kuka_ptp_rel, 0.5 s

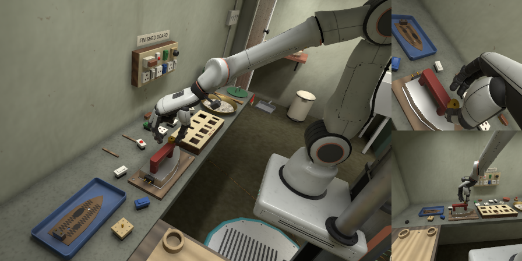R joints -9 -1 129 28 22 -52, 545 137 144, 0 0 -100, 90 45 0, 40, tips 20 33 177, 33 94 178, 9 94 178, -14 57 93, -30 56 85. Torso joints 487. Camera 256 733 642, 26 -79 -56, -89 -41 17

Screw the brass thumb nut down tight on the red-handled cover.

PTP_REL {A1 -1.57, A2 1.22, A3 -1.42, A4 -2.31, A5 -0.58, A6 3.78}
GRIP(28.4)
SET_thumb({thumb_x 1.8, thumb_y 5.4, thumb_z -1.0})
SET_ring({ring_x 0.0, ring_y 0.0, ring_z 1.3})
